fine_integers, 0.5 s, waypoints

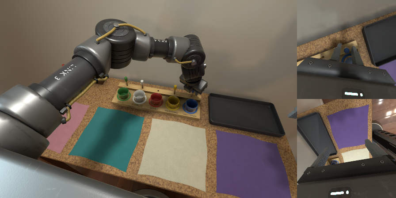R 400 -330 1093, 0 0 -100, -100 -1 0, 110. L 642 -63 927, 37 -21 -90, -49 -87 0, 31. Base. Head 16 51. Camera 124 20 1449, 61 17 -78, 27 -96 0
40008,-33034,109296,22296,-22127,86,11000,64183,-6349,92716,28658,-7562,6431,3115,0,0,0,2745,8892

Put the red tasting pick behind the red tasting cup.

40006,-33037,109295,22295,-22126,90,11000,64159,-6175,96190,28657,-7561,6434,3116,0,-1,-4,2745,8892
